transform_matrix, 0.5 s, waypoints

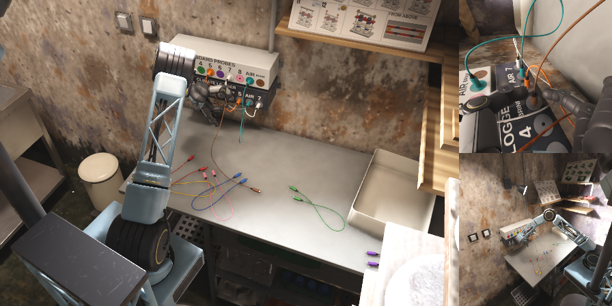R 826 197 239, 50 -78 -37, -7 40 -92, 25, tips 0 -25 158, 30 125 157, 0 23 160, -30 125 157. Base. Camera -249 -486 1239, 59 37 -72, 52 -85 -2
matrix: -0.866 -0.066 0.496 0.826 -0.479 0.395 -0.784 0.197 -0.145 -0.916 -0.374 0.239; gripper: 0.025; thumb: 0.000 -0.025 0.158; index: 0.030 0.125 0.157; middle: 0.000 0.023 0.160; ring: -0.030 0.125 0.157
base: 0.000 0.000 0.000

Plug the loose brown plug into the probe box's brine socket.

matrix: -0.866 -0.066 0.496 0.780 -0.479 0.396 -0.784 0.207 -0.145 -0.916 -0.374 0.257; gripper: 0.024; index: 0.030 0.125 0.156; middle: 0.000 0.022 0.160; ring: -0.030 0.125 0.156
